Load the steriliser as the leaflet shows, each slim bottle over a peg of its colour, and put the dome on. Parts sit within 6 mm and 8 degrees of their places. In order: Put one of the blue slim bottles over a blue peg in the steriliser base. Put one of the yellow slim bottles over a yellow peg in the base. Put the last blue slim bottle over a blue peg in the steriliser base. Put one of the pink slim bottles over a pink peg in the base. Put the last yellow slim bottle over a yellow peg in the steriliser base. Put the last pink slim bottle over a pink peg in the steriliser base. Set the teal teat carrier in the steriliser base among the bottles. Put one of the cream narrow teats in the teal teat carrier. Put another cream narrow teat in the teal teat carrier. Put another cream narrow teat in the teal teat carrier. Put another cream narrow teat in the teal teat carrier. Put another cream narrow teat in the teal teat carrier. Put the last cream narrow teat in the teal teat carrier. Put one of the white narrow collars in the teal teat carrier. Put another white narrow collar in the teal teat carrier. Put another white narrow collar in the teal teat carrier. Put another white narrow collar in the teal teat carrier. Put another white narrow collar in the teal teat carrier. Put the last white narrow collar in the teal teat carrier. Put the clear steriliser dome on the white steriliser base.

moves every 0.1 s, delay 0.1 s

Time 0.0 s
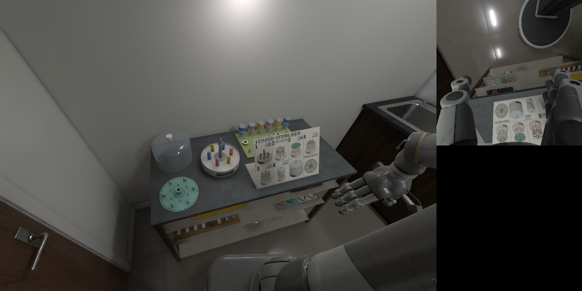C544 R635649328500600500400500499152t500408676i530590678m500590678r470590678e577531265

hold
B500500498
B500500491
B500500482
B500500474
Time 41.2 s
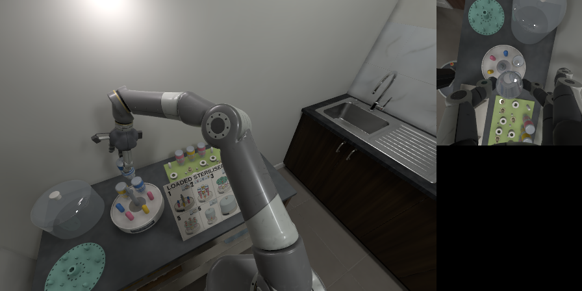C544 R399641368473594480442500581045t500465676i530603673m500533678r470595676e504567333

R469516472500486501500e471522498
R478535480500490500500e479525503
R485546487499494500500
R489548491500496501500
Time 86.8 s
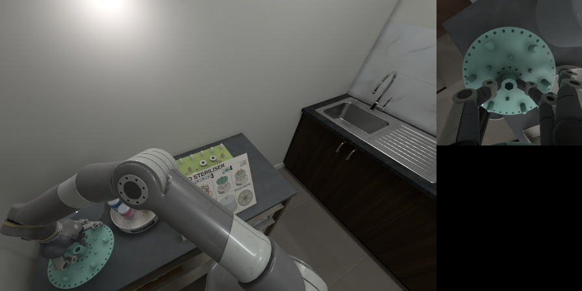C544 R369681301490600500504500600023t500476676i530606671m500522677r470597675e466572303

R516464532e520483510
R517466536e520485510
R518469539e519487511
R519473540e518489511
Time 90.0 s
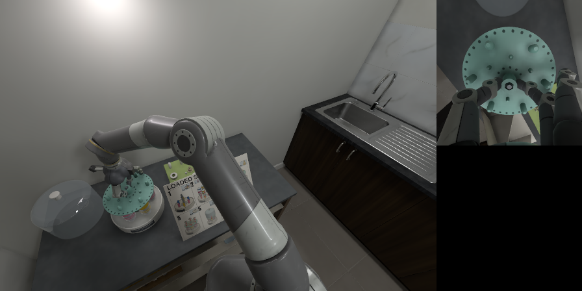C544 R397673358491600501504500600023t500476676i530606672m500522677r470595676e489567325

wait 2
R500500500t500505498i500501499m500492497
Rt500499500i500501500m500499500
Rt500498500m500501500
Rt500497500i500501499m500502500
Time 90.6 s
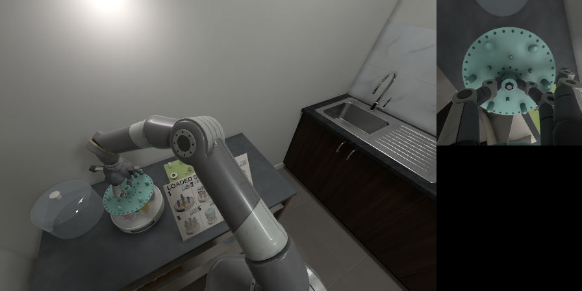C544 R397673358491600501504500600024t500475676i530605672m500523677r470595676e489567325

Rt500496500m500504500
Rt500493500i500505497m500508500r500508496
Ri500512492m500507500r500517490
Ri500512491r500517490
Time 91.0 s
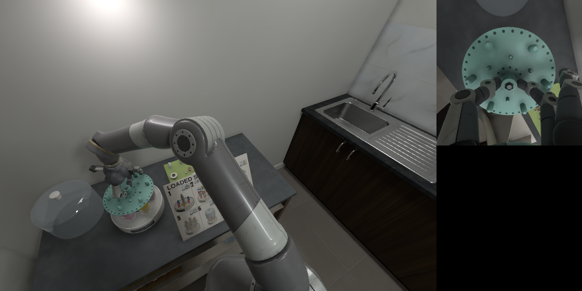C544 R397673358491600501504500600032t500471676i530607671m500527678r470597676e489567325

Ri500511491r500516489
Ri500509492r500514489
R501496500t500499500i500509492r500511491
R501489500i500509492
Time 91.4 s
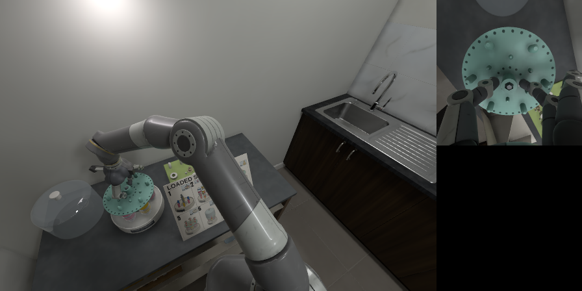C544 R397673358491600501504500600041t500467676i530617664m500531678r470617663e489567325

R504480502i500507494r500504497
R510472505i500503497
R521474512499499500500i500504496
R535486521499497500500
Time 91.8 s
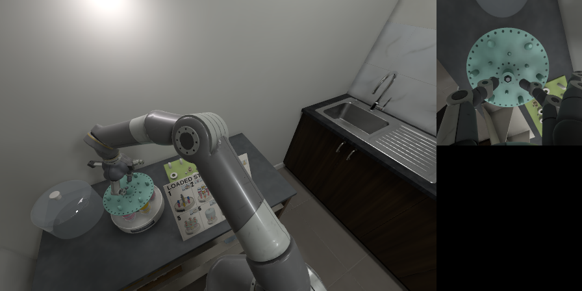C544 R399665359491600501504499600042t500466676i530622659m500531678r470625657e492563323

R544496527500497500500i500503497e531490510
R545500528500497500500
R545500528500496500500
R545500527500496499500i500503497
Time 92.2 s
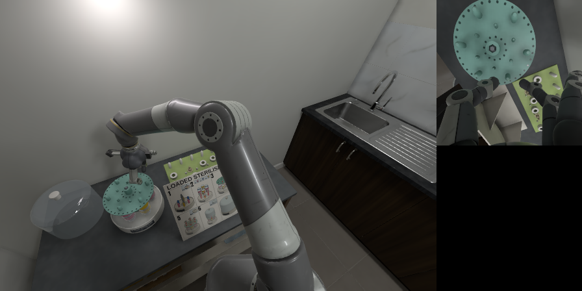C544 R416661370490600500499500600042t500466676i530619662m500531678r470625657e505557326

R545500528500497499500i500503497
R545500528499497500500i500503497
R545500528500497500500i500507494
R546500528500497499500e526499507
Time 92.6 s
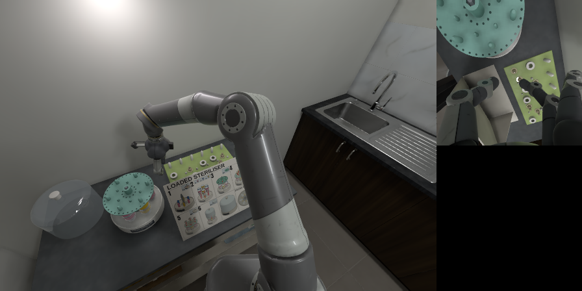C544 R437661382490600499494500600042t500466676i530617663m500531678r470625657e517555329

R545500527500497499500e526501508
R545501528500497500500
R545501528500497500500
R545500528500497499500
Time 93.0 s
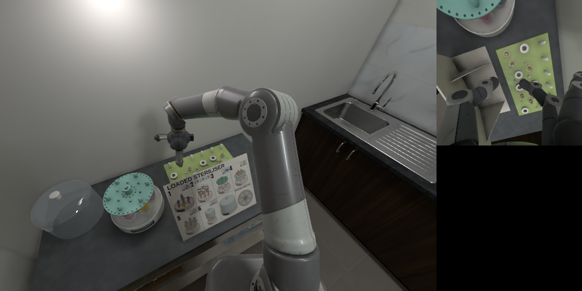C544 R457661395490600499489500599042t500466676i530624657m500531678r470625657e529555331

R545500527500496499500
R545500528500496500500
R545501528500497500500
R545503527500498499500
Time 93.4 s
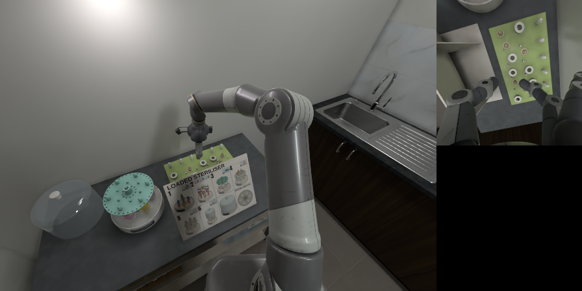C544 R477661407491600499483500598042t500466676i530625657m500531678r470625657e539557334

R539506524500498499500
R530508518500498500500e515512508
R521508513501498500500
R512506507
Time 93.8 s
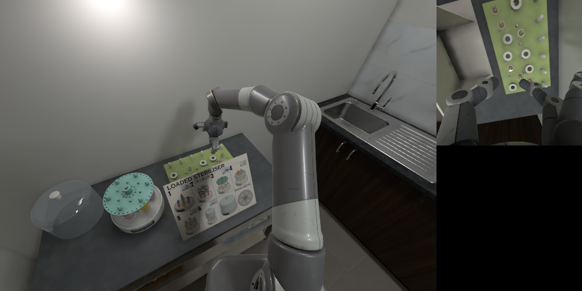C544 R495664417491600498479500598042t500466676i530625657m500531678r470625657e546561337

R504503503
R502502501
hold
hold
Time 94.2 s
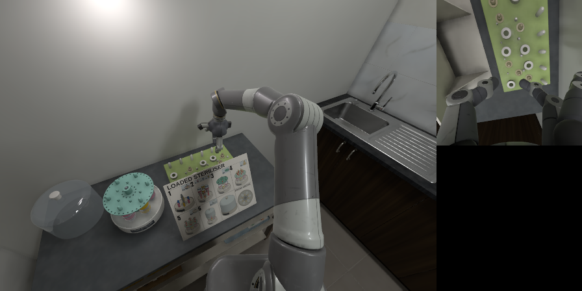C544 R498666420491600499478499598042t500466676i530625657m500531678r470625657e547563338

hold
R499511501t500504500m500497500
R500524501t500505500m500496500
R500538501499500500500
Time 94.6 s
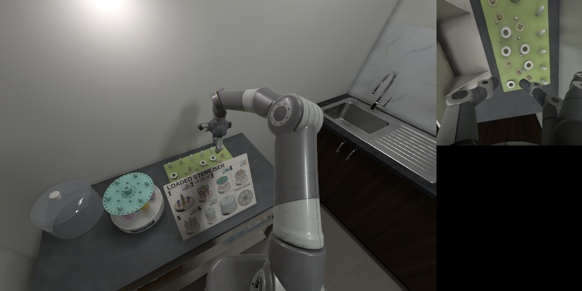C544 R498667420491600499478499598041t500467676i530625657m500531678r470625657e547564339

R500546501t500505500m500496500
R500552500t500505500m500496500
R500552500m500496500
R500551500t500501500m500499500e500528514
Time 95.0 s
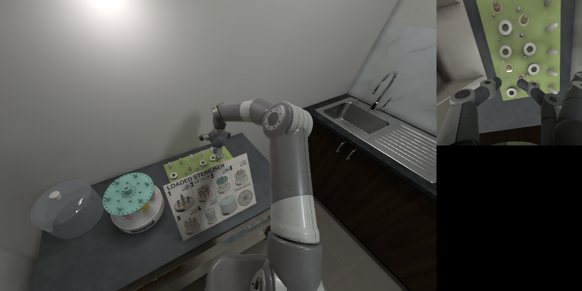C544 R498687420491600497478501598030t500473676i530625657m500526678r470625657e546573345

R500547500t500505499i500498502m500493499r500497503e501527513
R500537500t500501500i500499500m500499500r500499500e500521509
R500526500t500505499i500498502m500493498r500497503
R500516499t500499501i500502498m500502501r500501499
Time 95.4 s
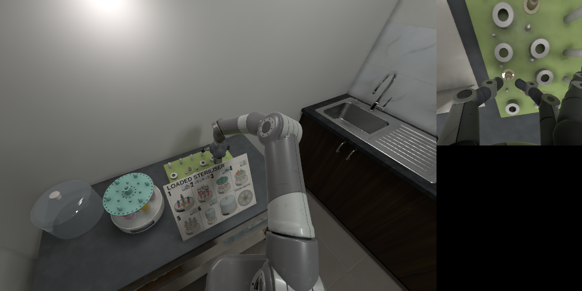C544 R498708420491600497478501598022t500476675i530623658m500521677r470624658e546585350

R500508500m500502501r500505496
R500503500r500504496
R500502500r500502498
Rt500499500
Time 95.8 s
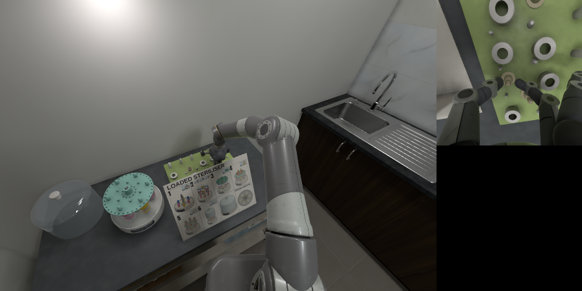C544 R498713420491600498478500598023t500476676i530622659m500523678r470624658e545588352

hold
hold
Rt500506500i500502498m500495500
hold
Rm500495500
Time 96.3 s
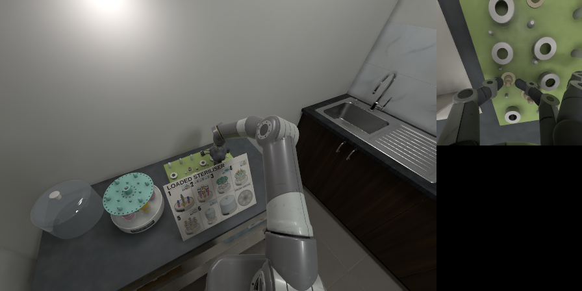C544 R498713420491600498478500598021t500477676i530622659m500521678r470625657e545588352

Rt500506500m500495500
Rt500506500m500495500
Rt500506500m500495500
Rt500501500m500499500
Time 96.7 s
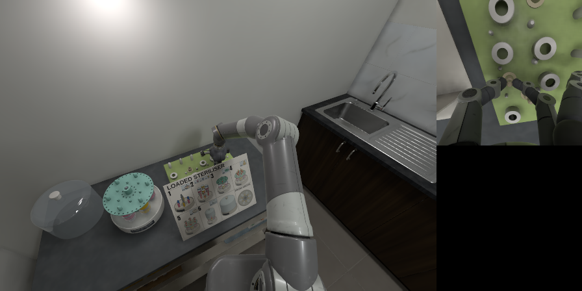C544 R498713420491600498478500598009t500483676i530622660m500516678r470625657e545588352

Rt500502499i500501499m500497499r500497502
R501496500i500499500r500495505
R500488500t500504498m500495498r500494505
R500475499t500503499i500500499r500495505
R500461499
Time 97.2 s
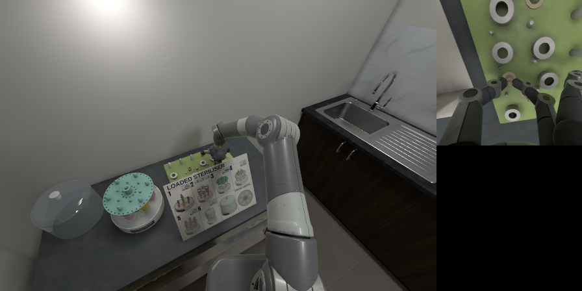C544 R498711420491600498478500598008t500484676i530618663m500516678r470621660e546586351

R500452500
R500448500i500504497r500500499
R500447500e503475486
R500447500r500500499e503477486
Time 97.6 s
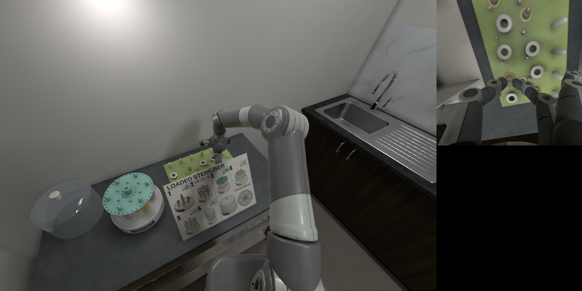C544 R498691420491600499478499598008t500484676i530615665m500515678r470617664e546574345

R496450497r500499501e498478486
R485455492e492479487
R472468485499502499500e487483489
R461483479500503499500
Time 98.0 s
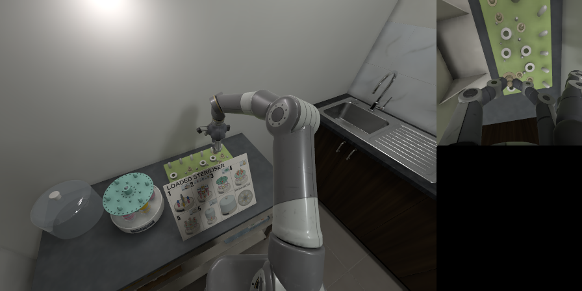C544 R495668418491600498478500598008t500484676i530619662m500515678r470617663e546563339

R455493476500503500500
R453496475499503500500
R453496475499503500500
R453496475500503500500
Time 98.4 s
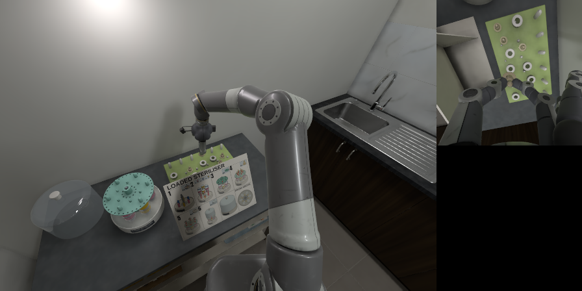C544 R476663408492600498483500599008t500484676i530619662m500515678r470616664e537558335

R453496475500503501500
R453496475500503501500e479499496
R454496475500503500500e478500496
R454496475500502500500e475501495
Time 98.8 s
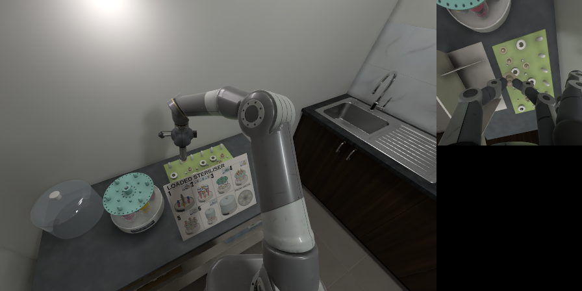C544 R455661397491600499488500599008t500484676i530619662m500515678r470616664e527557333

R453495475500502501500e474502495
R453495475500503501500e474503495
R454496475500503500500e472504494
R454496475500503500500e471506494
